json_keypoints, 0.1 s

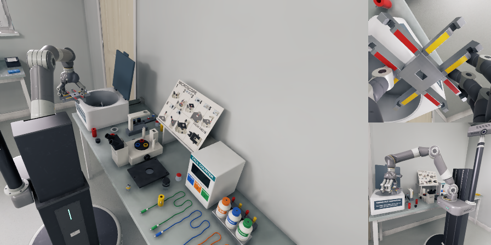R 585 -255 1043, 1 0 -100, 57 82 1, 84, tips 0 -66 176, 30 66 178, 0 41 178, -30 66 178. Base. Camera -955 36 1844, 62 -55 -56, -60 -79 12
{"arm": {"points": [584.1, -255.7, 1163.0, 555.5, -298.0, 1042.5, 614.8, -212.2, 1043.4], "thumb": [0.0, -66.3, 176.2], "index": [30.3, 65.8, 177.9], "middle": [0.0, 41.4, 177.6], "ring": [-30.3, 66.3, 177.8]}, "base": [0.0, 0.0, 0.000]}

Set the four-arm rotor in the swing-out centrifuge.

{"arm": {"points": [595.3, -308.6, 1165.0, 569.4, -343.6, 1044.6, 623.3, -272.4, 1045.4], "thumb": [0.0, -35.3, 174.6], "index": [30.3, 40.6, 177.2], "middle": [0.0, 41.0, 177.5], "ring": [-30.3, 41.9, 177.7]}}
